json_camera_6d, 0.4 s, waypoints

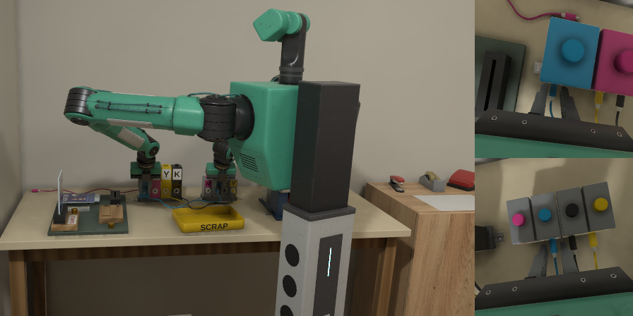R -78 125 2062, -15 79 60, 97 0 24, 22. L -356 122 1998, -14 80 59, 97 0 24, 22. Base. Camera 637, 6 -97 -22
{"right": {"position": [-0.078, 0.125, 2.062], "rotation": [-0.184, -0.616, 0.766, 0.972, 0.002, 0.235], "gripper": 0.022}, "left": {"position": [-0.356, 0.122, 1.998], "rotation": [-0.189, -0.603, 0.775, 0.972, -0.002, 0.236], "gripper": 0.022}, "base": [0.000, 0.000, 0.000]}

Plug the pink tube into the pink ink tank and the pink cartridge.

{"right": {"position": [-0.070, 0.096, 2.042], "rotation": [-0.138, -0.616, 0.776, 0.983, 0.014, 0.186], "gripper": 0.022}, "left": {"position": [-0.350, 0.043, 1.969], "rotation": [-0.305, -0.605, 0.736, 0.933, -0.033, 0.360], "gripper": 0.022}, "base": [0.000, 0.000, 0.000]}
